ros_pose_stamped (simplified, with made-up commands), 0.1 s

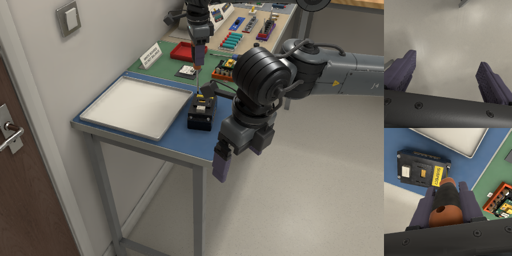R 440 -376 187, 0 0 -100, -4 -100 0, 34. L 500 146 250, 5 -14 -99, -89 -46 2, 94. Base. Camera 704 599 742, -18 -74 -64, -97 25 -1
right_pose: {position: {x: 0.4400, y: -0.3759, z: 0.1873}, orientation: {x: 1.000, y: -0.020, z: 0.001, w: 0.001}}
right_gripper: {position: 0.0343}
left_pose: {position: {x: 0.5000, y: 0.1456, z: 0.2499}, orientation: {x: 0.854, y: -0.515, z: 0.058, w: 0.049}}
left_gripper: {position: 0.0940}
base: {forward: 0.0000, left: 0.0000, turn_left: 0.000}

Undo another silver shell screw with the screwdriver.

right_pose: {position: {x: 0.4408, y: -0.3758, z: 0.1892}, orientation: {x: 0.975, y: -0.223, z: 0.000, w: 0.001}}
right_gripper: {position: 0.0000}
left_pose: {position: {x: 0.5000, y: 0.1455, z: 0.2500}, orientation: {x: 0.854, y: -0.515, z: 0.058, w: 0.049}}
base: {forward: 0.0002, left: 0.0001, turn_left: 0.000}
